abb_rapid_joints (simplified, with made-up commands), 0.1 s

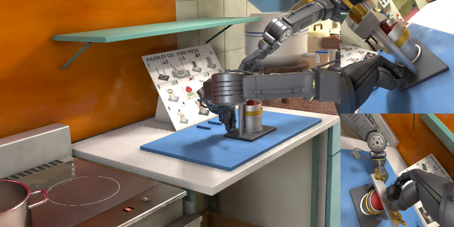R joints 132 25 -116 111 91 -50 60, 486 5 216, 1 0 -100, 88 48 1, 47, tips 13 9 105, 20 70 105, 5 69 106, -8 34 55, -18 33 50. L joints 90 41 -104 90 126 -42 -51, 532 77 41, 0 -15 -99, -17 97 -15, 2, tips 13 -32 104, 20 -46 105, 5 -47 106, -8 -34 55, -17 -33 50. Torso joints 703. Base. Camera -406 1464 533, 64 -73 -24, -76 -65 -5
T_ROB_R: MoveAbsJ [131.8,24.8,-116.1,111.0,90.6,-49.5,60.3], v10, fine, tool0;
T_ROB_R: g_MoveTo 47.5;
T_ROB_R: Set_thumb [12.7,9.3,104.5];
T_ROB_R: Set_index [19.9,69.6,105.5];
T_ROB_R: Set_middle [4.8,69.1,105.7];
T_ROB_R: Set_ring [-8.1,34.0,55.4];
T_ROB_R: Set_little [-17.6,33.1,49.9];
T_ROB_L: MoveAbsJ [90.2,41.5,-103.9,90.2,125.8,-41.7,-50.7], v10, fine, tool0;
T_ROB_L: g_MoveTo 2.0;
T_ROB_L: Set_thumb [12.6,-31.9,104.2];
T_ROB_L: Set_index [20.1,-46.4,105.4];
T_ROB_L: Set_middle [4.9,-46.6,105.6];
T_ROB_L: Set_ring [-8.3,-33.7,55.1];
T_ROB_L: Set_little [-17.4,-33.0,50.0];
Set_torso [703.5];
Set_base [0.0,0.0,0.0];

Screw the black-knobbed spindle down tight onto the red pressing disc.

T_ROB_R: MoveAbsJ [131.7,24.8,-116.1,110.7,90.8,-49.5,60.1], v20, fine, tool0;
T_ROB_R: g_MoveTo 39.4;
T_ROB_R: Set_thumb [12.7,13.3,104.5];
T_ROB_R: Set_index [19.9,64.6,105.5];
T_ROB_R: Set_middle [4.8,64.1,105.7];
T_ROB_R: Set_ring [-8.1,34.2,54.6];
T_ROB_R: Set_little [-17.4,33.1,50.0];
T_ROB_L: MoveAbsJ [89.4,41.3,-104.0,89.8,125.8,-41.3,-51.2], v40, fine, tool0;
T_ROB_L: g_MoveTo 8.4;
T_ROB_L: Set_thumb [11.5,-25.5,106.2];
T_ROB_L: Set_index [20.2,-46.3,105.4];
T_ROB_L: Set_middle [4.9,-46.5,105.7];
T_ROB_L: Set_ring [-8.4,-33.8,54.8];
T_ROB_L: Set_little [-17.0,-33.0,50.2];
